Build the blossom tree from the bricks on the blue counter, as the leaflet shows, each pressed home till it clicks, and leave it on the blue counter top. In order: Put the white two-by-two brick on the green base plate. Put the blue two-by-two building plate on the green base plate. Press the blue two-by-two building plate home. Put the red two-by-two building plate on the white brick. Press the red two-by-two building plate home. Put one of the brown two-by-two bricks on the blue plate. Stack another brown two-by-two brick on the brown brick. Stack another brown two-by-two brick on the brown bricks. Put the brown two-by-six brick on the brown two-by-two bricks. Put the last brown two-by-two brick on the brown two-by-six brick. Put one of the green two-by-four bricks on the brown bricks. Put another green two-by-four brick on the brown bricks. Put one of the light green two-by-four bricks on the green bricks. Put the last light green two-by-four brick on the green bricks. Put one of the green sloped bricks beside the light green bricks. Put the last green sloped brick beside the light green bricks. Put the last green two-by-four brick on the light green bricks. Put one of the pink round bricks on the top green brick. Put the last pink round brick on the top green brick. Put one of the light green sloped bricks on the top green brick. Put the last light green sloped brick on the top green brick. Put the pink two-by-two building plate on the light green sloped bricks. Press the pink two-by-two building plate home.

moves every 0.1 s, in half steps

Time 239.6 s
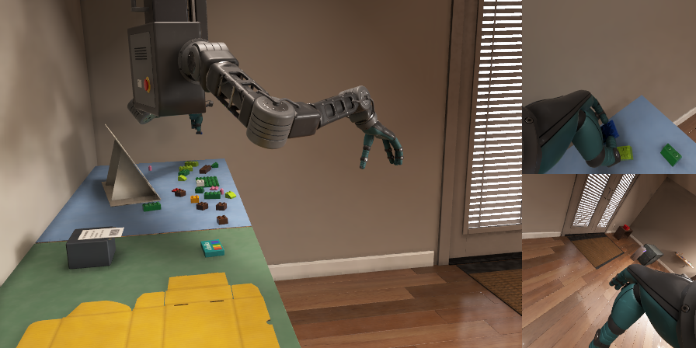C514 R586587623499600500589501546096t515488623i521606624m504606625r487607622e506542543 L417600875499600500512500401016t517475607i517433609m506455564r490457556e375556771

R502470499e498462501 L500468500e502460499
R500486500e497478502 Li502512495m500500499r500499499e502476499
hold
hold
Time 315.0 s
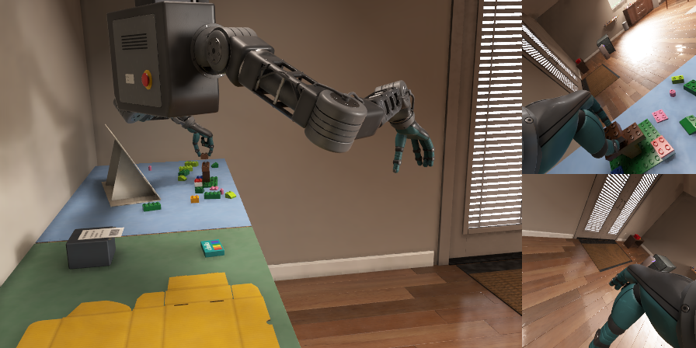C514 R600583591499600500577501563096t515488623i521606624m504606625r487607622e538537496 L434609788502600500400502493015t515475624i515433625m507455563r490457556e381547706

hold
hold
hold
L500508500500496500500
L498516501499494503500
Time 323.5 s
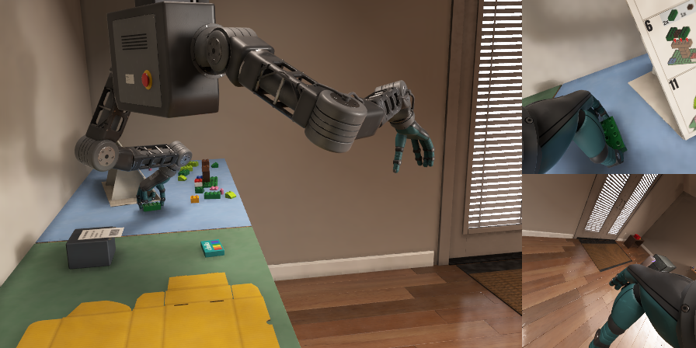C514 R600583590499600500577501563096t515488623i521606624m504606625r487607622e538537496 L394637694492598519592500538041t515491625i515415625m506456574r490460566e375573620

Lt501484498i501513499r500500497
Li501514499m500500497
Lt501485499i501515499m500500497r500500497
Lm500500497r500500497
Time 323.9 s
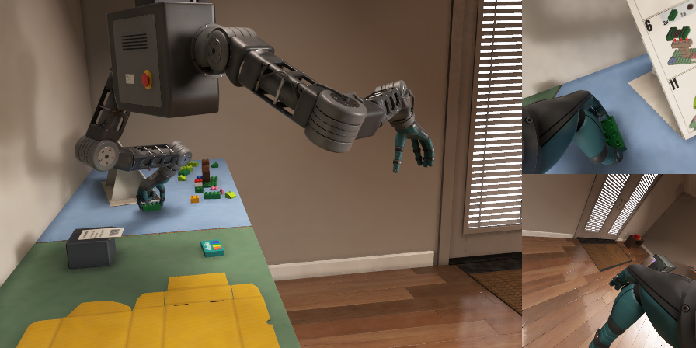C514 R600583590499600500577501563096t515488623i521606624m504606625r487607622e538537496 L394637694492598519592500538038t515489624i515415625m506456570r490459562e375573620

L500486500500504500500m500500497
L502462499500508500500m500500497r500499497e482492501
L512442497498524501500e463482504
L530432496496550500500m500500497r500499497e444472508
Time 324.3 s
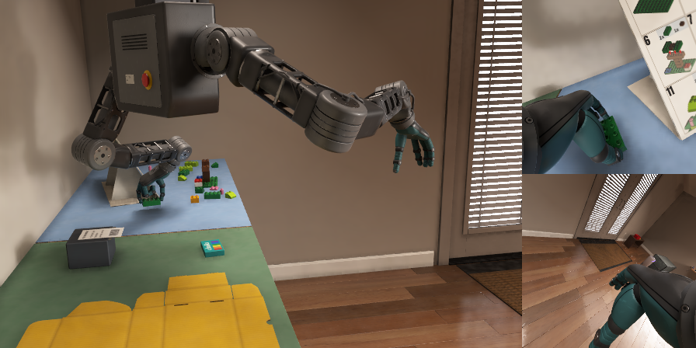C514 R600583590499600500577501563096t515488623i521606624m504606625r487607622e538537496 L395630694493598519595500531038t515489625i515415625m506456566r490459558e372571620

L551438492496568500500e436468518
L564454487496576500500e438470528
L557474489496560500500m500499498r500499499e455478530
L529490494497532499500
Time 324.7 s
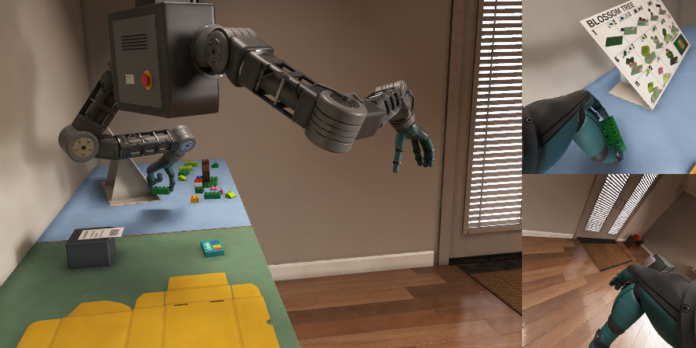C514 R600583590499600500577501563096t515488623i521606624m504606625r487607622e538537496 L406621692501599517599501485038t515489625i515415625m506456564r490458556e360566625

L509498499
hold
L500500500500500500500
hold
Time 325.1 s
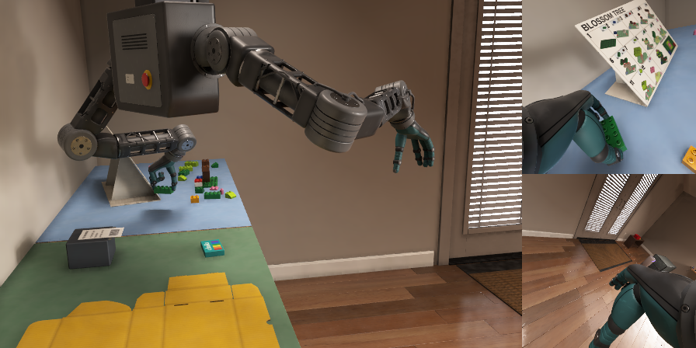C514 R600583590499600500577501563096t515488623i521606624m504606625r487607622e538537496 L408620692502599516598501481039t515489625i515415625m506455563r490457556e359565626

Le511504484
Le526508466
Le532510457
hold
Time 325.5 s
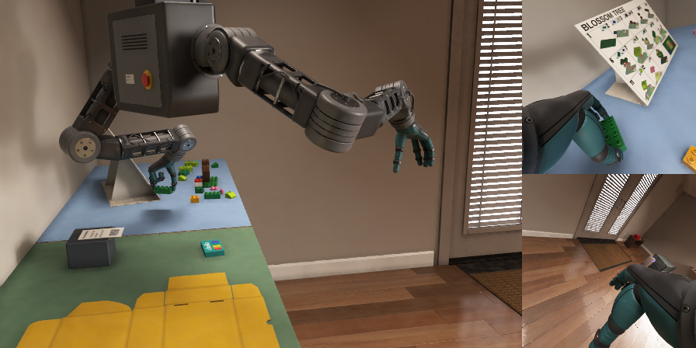C514 R600583590499600500577501563096t515488623i521606624m504606625r487607622e538537496 L408620692502599516598501481039t515489625i515415625m506455563r490457556e363566620

hold
hold
L508482502500516500500
L519468505498534501500
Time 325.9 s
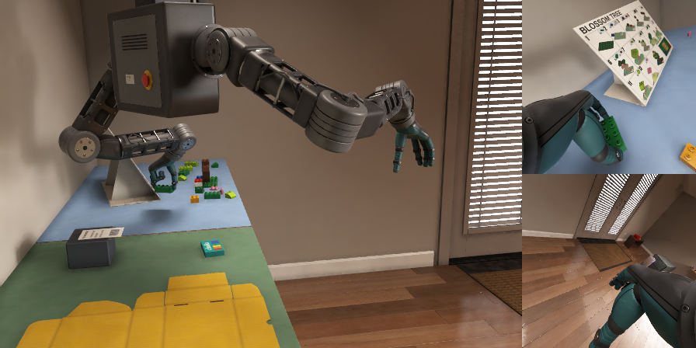C514 R601583590499600500577501563096t515488623i521606624m504606625r487607622e538537496 L409618692504599516597501474039t515489625i515415625m506455563r490457556e363566620

L541462513497556502500
L561472519495570503500
L574482521495580503500e461486578
L571490520496582505500e460482585
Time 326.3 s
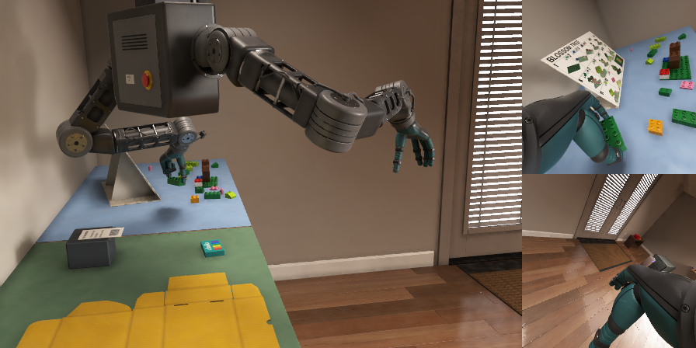C514 R601583590499600500577501563096t515488623i521606624m504606625r487607622e538537496 L419613695507599511578501437039t515489625i515415625m506455563r490457556e355563631

L567496522498582504500e462476588
L565498526498580504500e468472590
L562498533496580505500e471466595
L554498539496582505500e471458599
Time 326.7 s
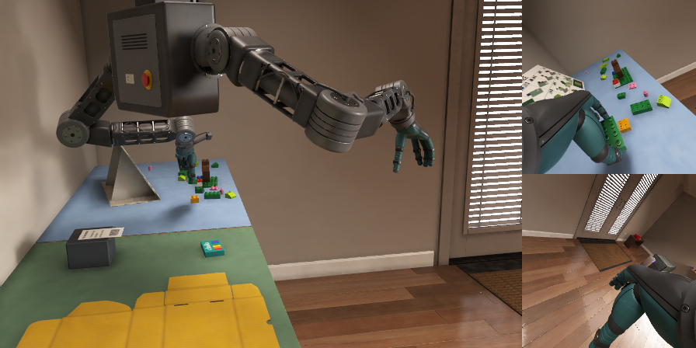C514 R600583590499600500577501563096t515488623i521606624m504606625r487607622e538537496 L433613701507600503525501403039t515489625i515415625m506455563r490457556e349558649

L550498547498582504500e472446604
L544498553500582504500e477434608
L538498559500580504500e481420612
L534498564500580504500e490410614
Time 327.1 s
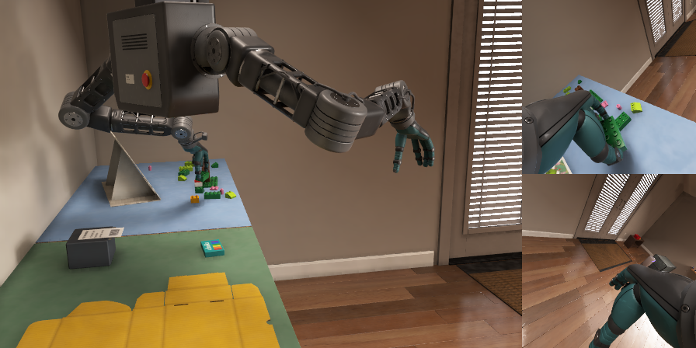C514 R600583590499600500577501563096t515488623i521606624m504606625r487607622e538537496 L442613711503600500470501405039t515489625i515415625m506455563r490457556e344546670

L528500569500582504500e502398616
L526502571502582503500e520390617
L525512569502576503500e537390615
L524520563501568502500
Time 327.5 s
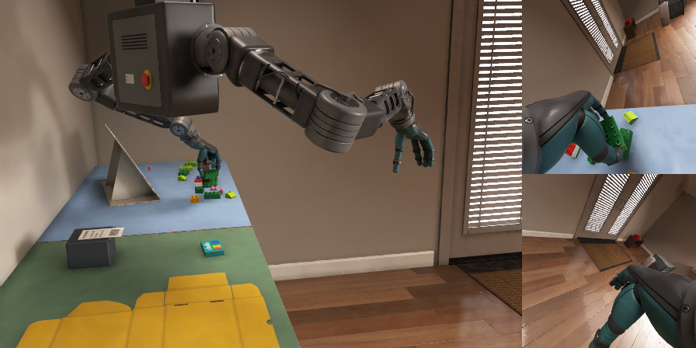C514 R600583591499600500577501563096t515488623i521606624m504606625r487607622e538537496 L446615725500600500424500435039t515489625i515415625m506455563r490457556e347525694

L519526547501552502500
L509526527502534499500
L502518511500516500500
L498510501500506500500
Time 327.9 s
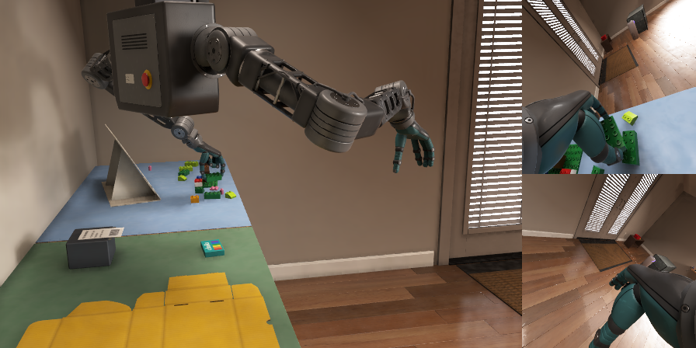C514 R600583590499600500577501563096t515488623i521606624m504606625r487607622e538537496 L448619730499600501412500452039t515489625i515415625m506455563r490457556e356516705

hold
hold
hold
B500502496
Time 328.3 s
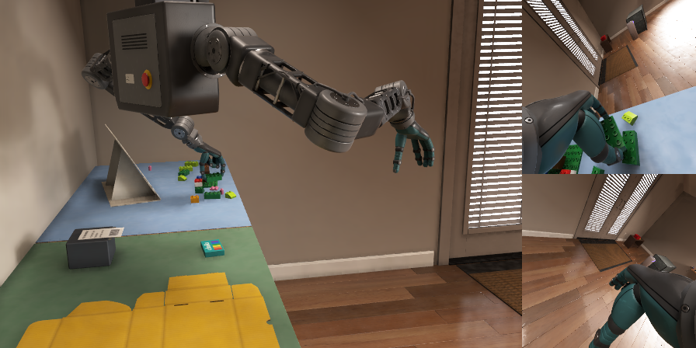C514 R600583590499600500577501563096t515488623i521606624m504606625r487607622e538537496 L448619730499600501412500453039t515489625i515415625m506455563r490457556e356516705

B502504485
B505507468
B506511451
B507515438
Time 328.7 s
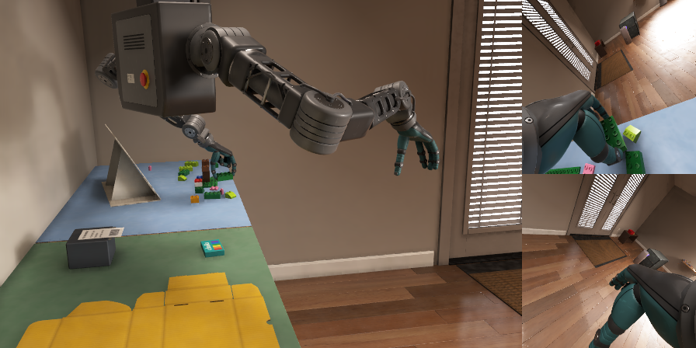C514 R600583581499600500582501557096t515488623i521606624m504606625r487607622e530537491 L459619731500600501409500460039t515489625i515415625m506455563r490457556e364516714

B508517429
B508518425
B507519426
B505517433
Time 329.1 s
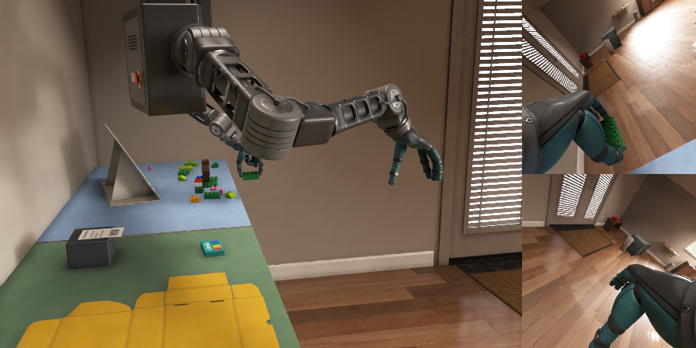C514 R591583553499600500593501537096t515488623i521606624m504606625r487607622e506537483 L488619732500600501402500481039t515489625i515415625m506455563r490457556e389516734

B503515443
B502511457
B501507474
hold
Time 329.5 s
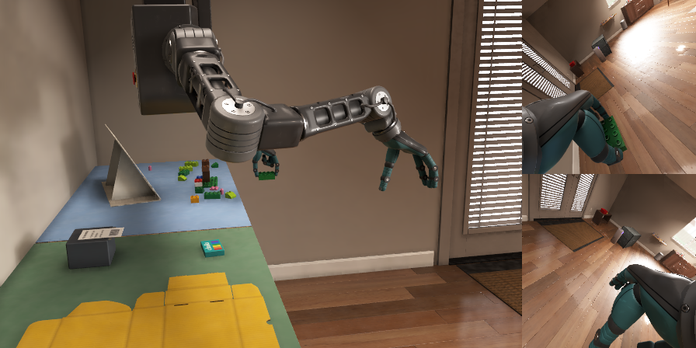C514 R585583541499600500596501527096t515488623i521606624m504606625r487607622e489537480 L501619730500600501400500492039t515489625i515415625m506455563r490457556e406516745

hold
hold
hold
hold
hold
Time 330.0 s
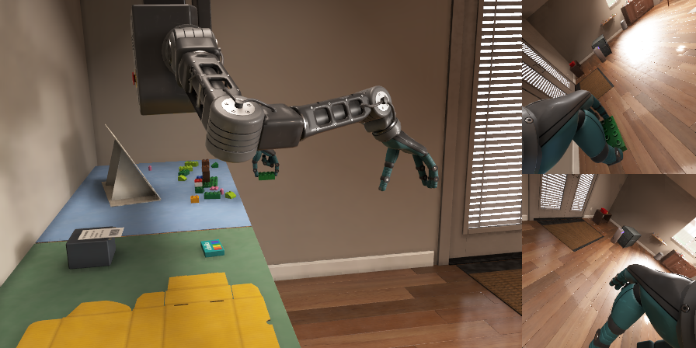C514 R585583541499600500596501527096t515488623i521606624m504606625r487607622e489537480 L500619730500600501400500492039t515489625i515415625m506455563r490457556e406516744

Le490512495
Le475532485
Lt500485498i501515499e463544478
Le463550473
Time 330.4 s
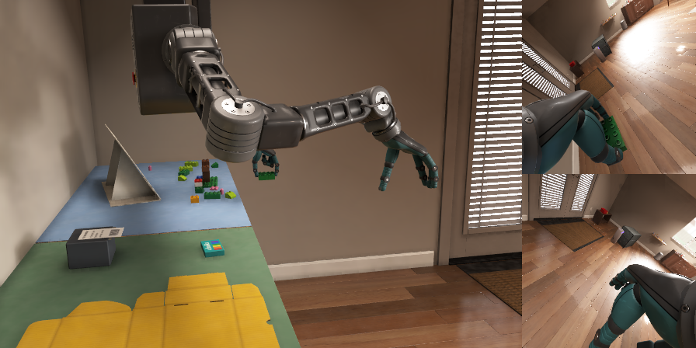C514 R585583541499600500596501527096t515488623i521606624m504606625r487607622e489537480 L500619730500600501400500492039t515489625i515415625m506455563r490457556e402521742

Le462554469
Le463562462
Le464564456
Le466566453
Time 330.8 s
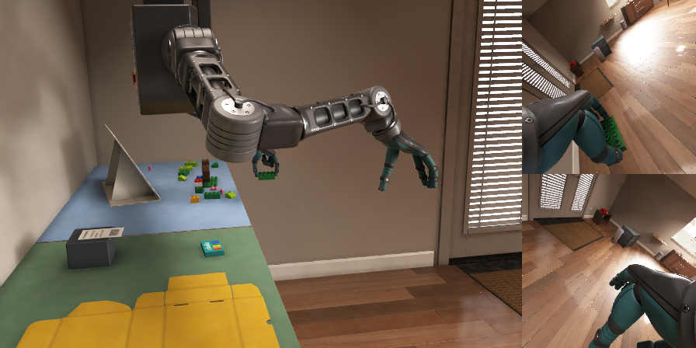C514 R585583541499600500596501527096t515488623i521606624m504606625r487607622e489537480 L501619730500600501400500492038t515489624i515415625m506455563r490457556e395532735

Le471568448
Le480554456
hold
hold
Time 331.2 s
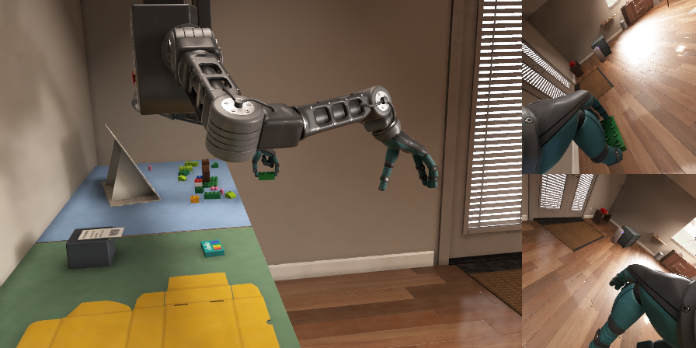C514 R585583541499600500596501527096t515488623i521606624m504606625r487607622e489537480 L501619730500600501400500492038t515489624i515415625m506455563r490457556e391542727

hold
hold
hold
L492478510
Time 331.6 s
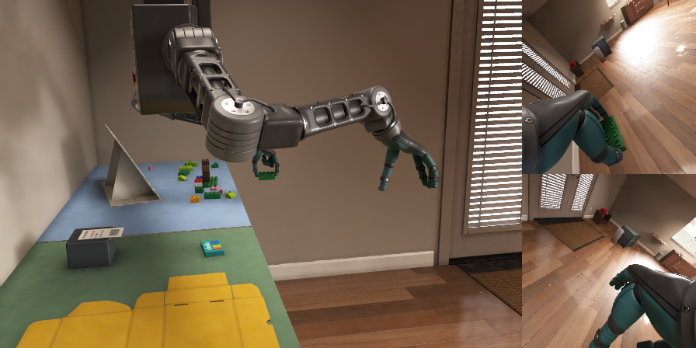C514 R585583541499600500596501527096t515488623i521606624m504606625r487607622e489537480 L501619730500600501400500492038t515489624i515415625m506455563r490457556e391542727

L477458523497500499500
L450448549496500500500e459440509
L427452572494500501500e440462478
L413458588493500500500e432506443
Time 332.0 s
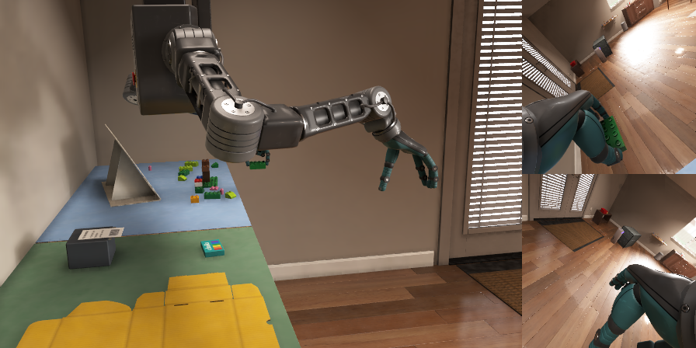C514 R585583542499600500596501527096t515488623i521606624m504606625r487607622e489537480 L492610739500600499400500492038t515489624i515415625m506455563r490457556e383534727

L406468595491500501500e441546419
L404478596491500501500e466568418
L403482594491500501500e484550442
L404486596491500501500
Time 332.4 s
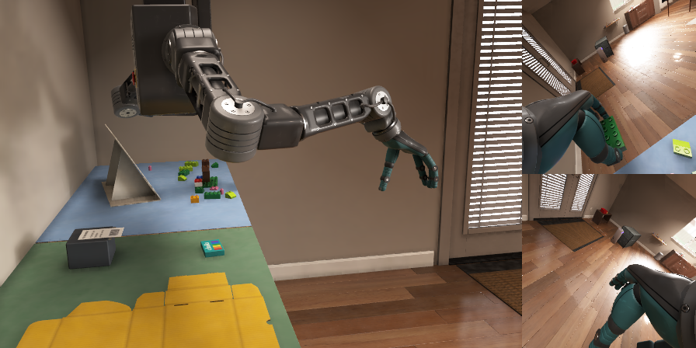C514 R585583541499600500596501527096t515488623i521606624m504606625r487607622e489537480 L470604759501600492400500491038t515489624i515415625m506455563r490457556e375543712

L403488599491500501500
L403490599491502501500
L404494596491500501500
L405496598493500500500
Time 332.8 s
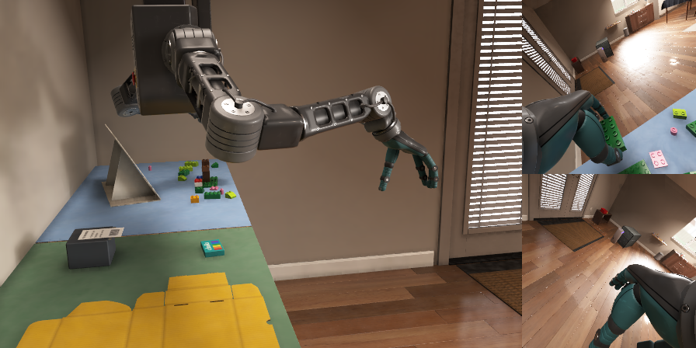C514 R585583541499600500596501527096t515488623i521606624m504606625r487607622e489537480 L450602778501599485400500492038t515489624i515415625m506455563r490457556e375543713

L405500598493500500500
L413510588494500501500t502486498e532482546
L427522572495500503500e537482545
L455532546e531492532
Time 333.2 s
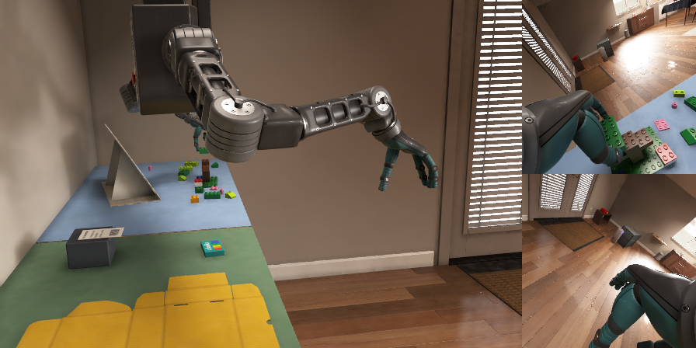C514 R585583542499600500596501527096t515488623i521606624m504606625r487607622e489537480 L434605795501598481400500492039t516489624i515415625m506455563r490457556e382540722

L481536519
L497526502
hold
hold
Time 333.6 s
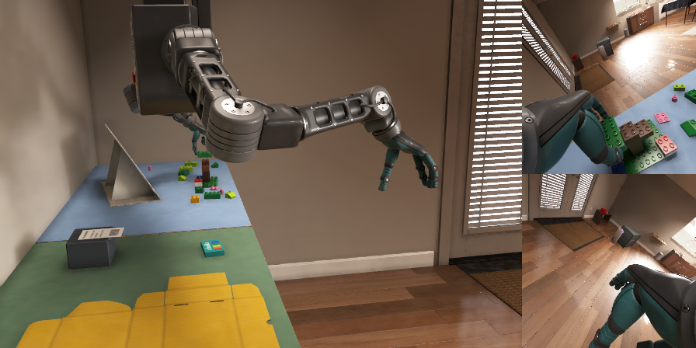C514 R585583541499600500596501527096t515488623i521606624m504606625r487607622e489537480 L433609796501598481400499492038t516489624i515415625m506455563r490457556e385541724

hold
hold
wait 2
L499504503499500498500
L499508505
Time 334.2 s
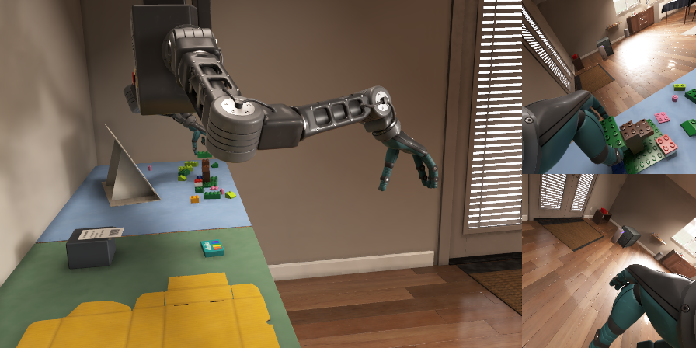C514 R585583541499600500596501527096t515488623i521606624m504606625r487607622e489537480 L433609796501598481400499492038t516489624i515415625m506455563r490457556e385541724

L499510505
L499512503
L500520500
L501524497
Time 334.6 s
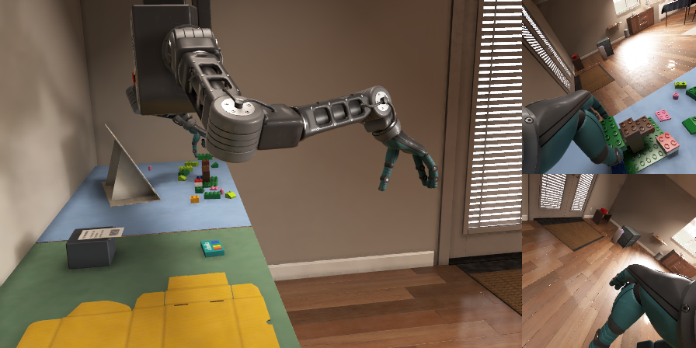C514 R585583541499600500596501527096t515488623i521606624m504606625r487607622e489537480 L432612797501598481400500492038t516489624i515415625m506455563r490457556e387542724

L502520496
L502514496
L502510496
L502508496
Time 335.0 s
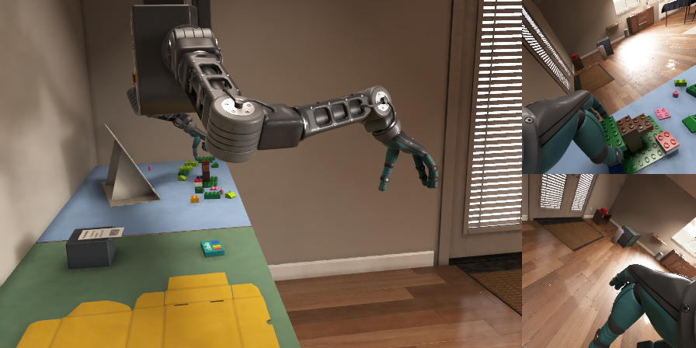C514 R585583541499600500596501527096t515488623i521606624m504606625r487607622e489537480 L433615796501598481400500492039t516489624i515415625m506455563r490457556e388543724

hold
L502504499
Lt500485499
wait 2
L499502498
hold
